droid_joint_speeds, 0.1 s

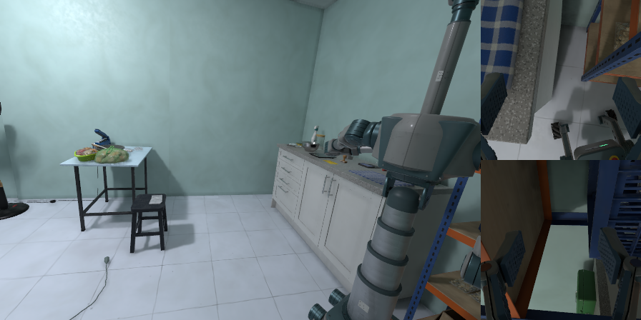R joints -27 3 1 135 -53 -18 -37, 411 -297 299, 96 -24 11, 11 -3 -99, 70. L joints 57 48 -66 133 36 -84 -118, 466 134 295, 63 -16 -76, -25 -97 0, 96. Torso joints 412. Base. Camera -956 -221 584, 56 79 -25, 82 -56 9

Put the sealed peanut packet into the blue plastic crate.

done
